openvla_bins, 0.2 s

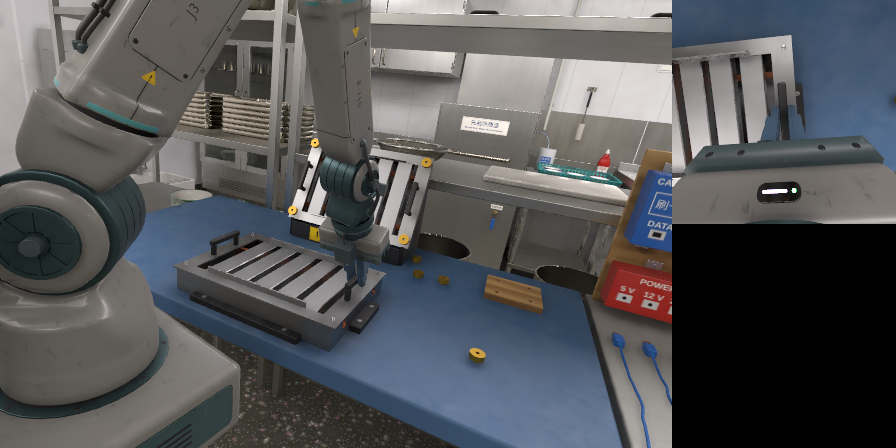R 38 97 703, 8 76 65, 89 24 -39, 11. Base. Camera 1221, 11 -94 -32

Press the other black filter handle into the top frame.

127 133 130 128 128 128 0 128 128 128
